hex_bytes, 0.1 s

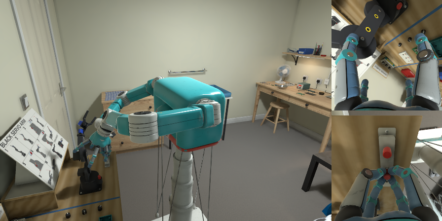R -390 750 1082, 4 99 -10, 88 -9 -47, 8, tips 0 -11 124, 13 0 123, 0 10 124, -10 0 123. L -350 537 768, -52 85 -12, 81 53 26, 126, tips 0 73 123, 73 0 123, 0 -72 124, -73 0 123. Base. Camera 1595, 0 38 93, 100 0 0

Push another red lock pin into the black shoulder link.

7F78137758207E77FCFFF8008008008008008008008008008008008008087807967E48137F1000800800800800800800800800800800800800800800800
